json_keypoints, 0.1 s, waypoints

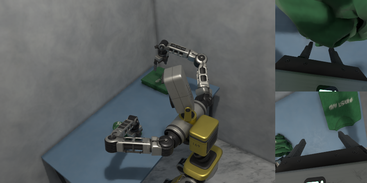R 516 -394 343, 25 -4 -97, -14 -99 0, 110. L 382 127 45, 0 0 -100, 0 -100 0, 54. Base. Camera -495 917 1404, 56 -56 -61, -77 -63 -13
{"right": {"points": [486.0, -389.9, 459.5, 524.7, -329.9, 343.2, 506.4, -458.6, 343.4]}, "left": {"points": [382.2, 126.6, 165.0, 381.7, 89.6, 44.9, 381.9, 163.8, 45.0]}, "base": [0.0, 0.0, 0.000]}

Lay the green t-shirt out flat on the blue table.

{"right": {"points": [485.7, -389.8, 460.2, 523.9, -329.4, 343.9, 506.8, -458.2, 344.0]}, "left": {"points": [382.1, 127.7, 143.9, 381.8, 89.6, 24.3, 381.8, 163.8, 23.6]}}
